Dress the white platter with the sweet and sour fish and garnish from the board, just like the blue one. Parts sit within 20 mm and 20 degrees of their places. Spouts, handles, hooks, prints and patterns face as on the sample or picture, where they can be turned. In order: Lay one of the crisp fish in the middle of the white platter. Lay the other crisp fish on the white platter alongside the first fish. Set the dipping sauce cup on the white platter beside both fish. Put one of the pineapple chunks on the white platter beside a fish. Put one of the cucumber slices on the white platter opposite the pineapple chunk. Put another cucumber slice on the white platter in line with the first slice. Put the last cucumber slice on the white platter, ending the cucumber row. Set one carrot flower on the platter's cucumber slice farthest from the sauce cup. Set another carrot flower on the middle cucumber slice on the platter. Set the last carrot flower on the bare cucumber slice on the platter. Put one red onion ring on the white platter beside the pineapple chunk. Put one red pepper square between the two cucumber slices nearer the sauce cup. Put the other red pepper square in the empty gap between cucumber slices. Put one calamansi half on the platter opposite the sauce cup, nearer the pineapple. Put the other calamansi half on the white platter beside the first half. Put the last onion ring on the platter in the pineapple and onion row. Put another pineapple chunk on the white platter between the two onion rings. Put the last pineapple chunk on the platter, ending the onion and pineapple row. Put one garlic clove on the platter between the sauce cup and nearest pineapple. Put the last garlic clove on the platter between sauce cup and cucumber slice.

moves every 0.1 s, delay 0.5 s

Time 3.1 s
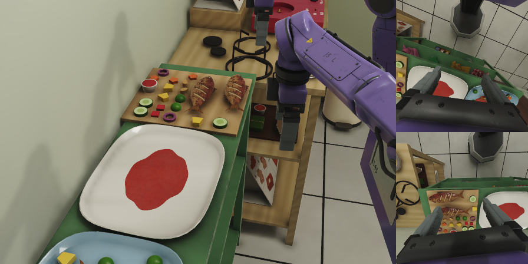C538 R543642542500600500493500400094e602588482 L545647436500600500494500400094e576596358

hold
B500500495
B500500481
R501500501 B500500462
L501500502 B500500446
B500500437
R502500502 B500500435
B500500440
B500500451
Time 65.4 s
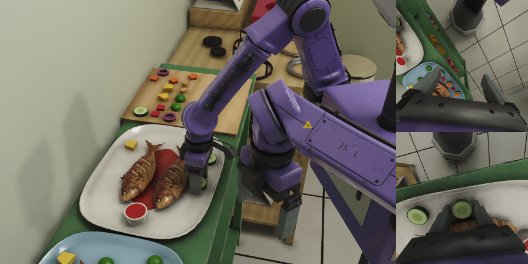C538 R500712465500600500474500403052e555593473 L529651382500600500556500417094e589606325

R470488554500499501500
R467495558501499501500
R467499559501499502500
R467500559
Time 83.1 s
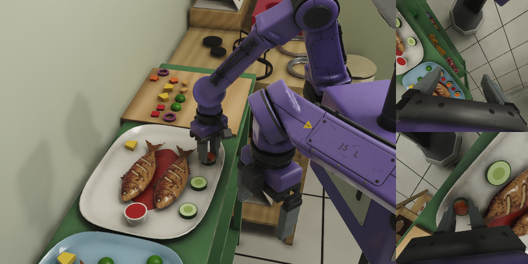C538 R507710490500600500422500437031e559591473 L529651382500600500556500417094e589606325

R500489500
R498480505
R496474514
R493474530
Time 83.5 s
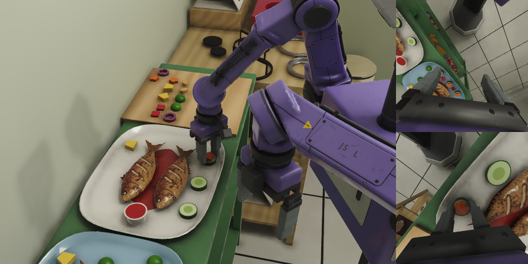C538 R507710490500600500422500437038e559591473 L529651382500600500556500417094e589606325

R489480546500499499500
R485488559
R483495565500498500500
R483499567
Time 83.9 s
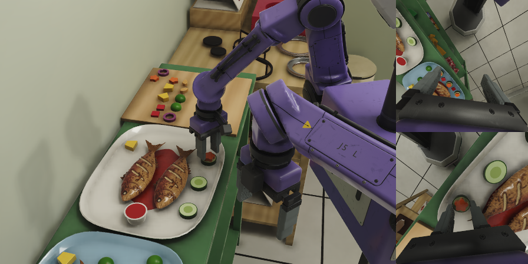C538 R506704491499600500422500437038e563590473 L529651382500600500556500417094e589606325

R483500567
R484500566501499500500
R484500566
R483501567501498500500
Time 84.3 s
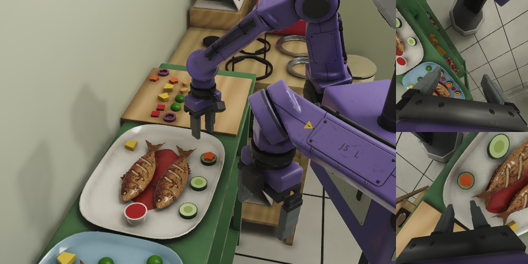C538 R501698509500600499423500436038e560589483 L529651382500600500556500417094e589606325

R483501567
R483501567
R483501567501499500500
R483501567
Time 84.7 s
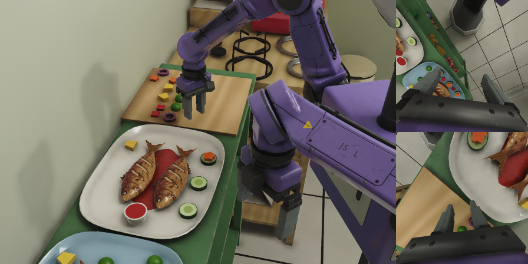C538 R496698529500600499424499435038e553591493 L529651382500600500556500417094e589606325

R483501567
R483501566501499501500
R483503564501498501500
R484505559
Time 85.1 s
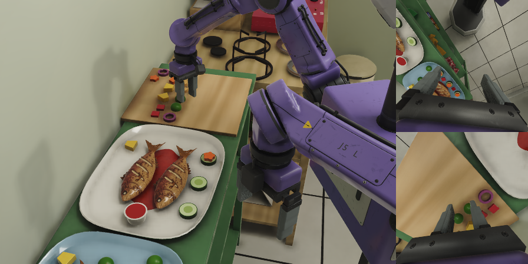C538 R489698555500600499425500434038e544598511 L529651382500600500556500417094e589606325

R486507551
R489509541
R492510529
R496509518
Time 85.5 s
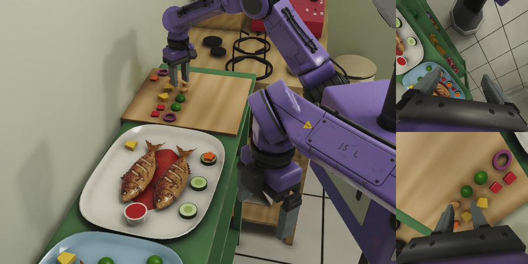C538 R483698575500600499426500433038e540606522 L529651382500600500556500417094e589606325

hold
R499502502
hold
hold
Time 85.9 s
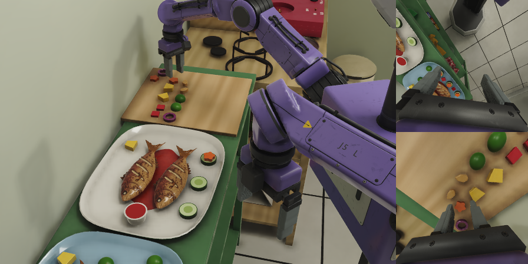C538 R478701593500600500426500432038e535623536 L529651382500600500556500417094e589606325

hold
R500505500
R500510499
R500516499
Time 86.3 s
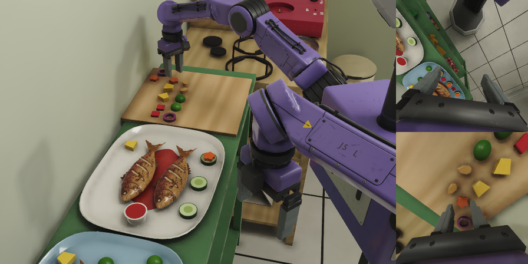C538 R478703595500600500426500432038e534626537 L529651382500600500556500417094e589606325

R500518499
R500516500500499500500
R500512500
R500507500
R500503500500500500500
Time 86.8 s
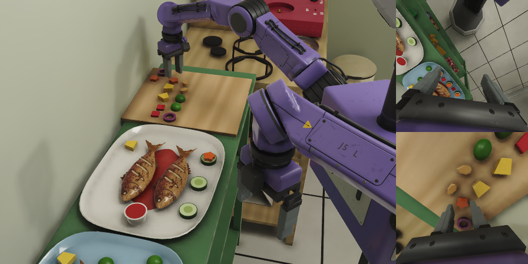C538 R478705595500600500426500432038e534627537 L529651382500600500556500417094e589606325

hold
hold
R500499500500500500497
R501499500500500500496
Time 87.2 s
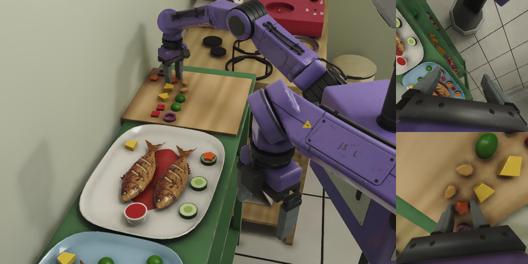C538 R478710595500600500427500432038e533628538 L529651382500600500556500417094e589606325

hold
R500500500500500500497
hold
R500500500500500500497
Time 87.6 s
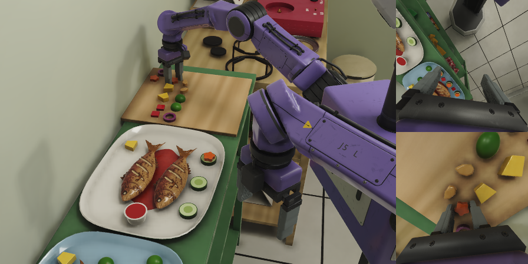C538 R477711595500600500427500432038e533629538 L529651382500600500556500417094e589606325

hold
hold
R500499500500500500496
R500493500500500500509
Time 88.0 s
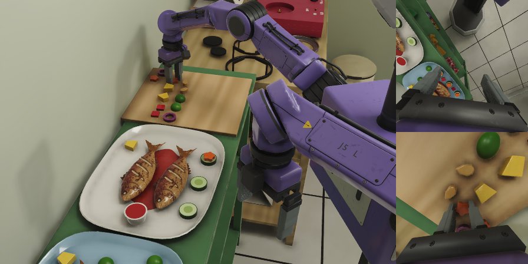C538 R478711595500600500427500432032e533629538 L529651382500600500556500417094e589606325

R500485498
R501476491
R503471480500499500500
R506473463500497500500
R509478449500495500500
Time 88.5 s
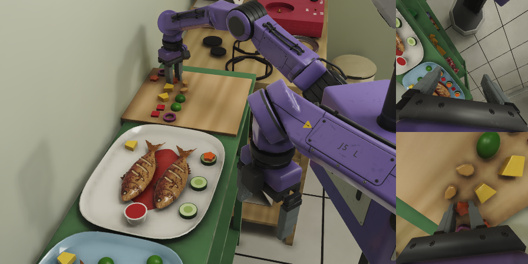C538 R478710595500600500427500432031e533629538 L529651382500600500556500417094e589606325

R511487439500493499500
R511493436500492499500
R511498434499491499500
R511500434499491499500
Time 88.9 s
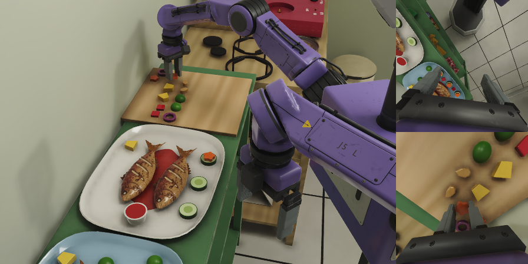C538 R478703591499600500427500431031e536619534 L529651383500600500556500417094e589606325

R511500434499491500500
R511500434499491500500
R511500433499491500500e513481463
R511500433499491499500e513484463
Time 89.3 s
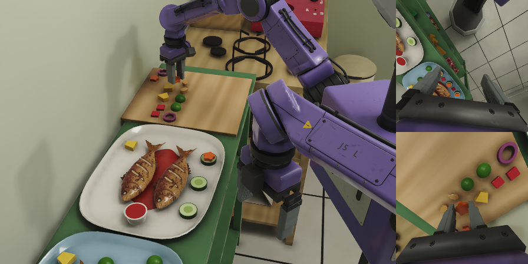C538 R482698571499600501433500426031e541605520 L529651382500600500556500417094e589606325

R510500433500491499500
R510500433499491499500
R511501434499491500500
R511501434499491500500
